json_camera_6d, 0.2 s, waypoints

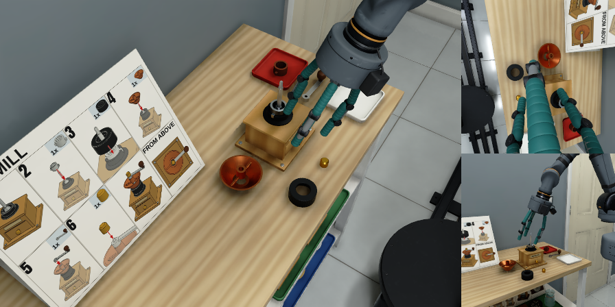R 137 -52 882, -34 64 69, -93 -15 -32, 78. Camera 864, -1 -61 -80
{"arm": {"position": [0.137, -0.052, 0.882], "rotation": [0.103, 0.756, -0.647, -0.934, -0.151, -0.325], "gripper": 0.078}}

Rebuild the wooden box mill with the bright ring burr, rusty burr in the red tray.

{"arm": {"position": [0.148, -0.001, 0.908], "rotation": [0.230, 0.758, -0.610, -0.944, 0.021, -0.330], "gripper": 0.078}}
